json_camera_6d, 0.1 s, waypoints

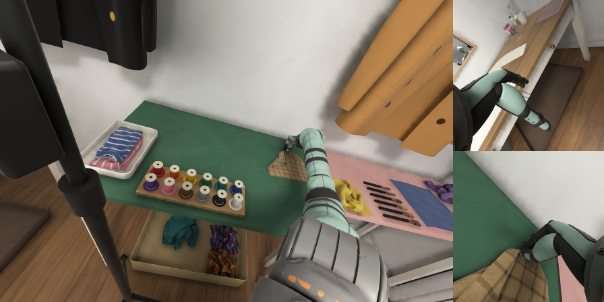R 292 -6 882, -24 65 72, 16 -70 69, 0, tips 11 31 105, 18 37 104, 4 38 105. L -608 113 140, -26 73 63, 86 47 -19, 81, tips 13 10 103, 18 -89 104, 3 -89 105. Base. Head -55 30. Camera 497, 26 -73 -63
{"right": {"position": [0.292, -0.006, 0.882], "rotation": [-0.957, -0.281, -0.066, 0.159, -0.704, 0.692], "gripper": 0.000, "thumb": [0.011, 0.031, 0.105], "index": [0.018, 0.037, 0.104], "middle": [0.004, 0.038, 0.105]}, "left": {"position": [-0.608, 0.113, 0.140], "rotation": [0.440, -0.495, 0.750, 0.860, 0.471, -0.194], "gripper": 0.081, "thumb": [0.013, 0.010, 0.103], "index": [0.018, -0.089, 0.104], "middle": [0.003, -0.089, 0.105]}, "base": [0.000, 0.000, 0.000], "head": [-0.961, 0.522]}

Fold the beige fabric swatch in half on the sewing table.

{"right": {"position": [0.291, -0.002, 0.885], "rotation": [-0.957, -0.282, -0.068, 0.147, -0.674, 0.724], "gripper": 0.000, "thumb": [0.016, 0.059, 0.091], "index": [0.015, 0.021, 0.094], "middle": [0.004, 0.030, 0.100]}, "left": {"position": [-0.608, 0.113, 0.140], "rotation": [0.430, -0.501, 0.751, 0.865, 0.466, -0.185], "gripper": 0.081, "thumb": [0.013, 0.010, 0.103], "index": [0.018, -0.089, 0.104], "middle": [0.003, -0.089, 0.105]}, "base": [0.000, 0.000, 0.000], "head": [-0.955, 0.523]}
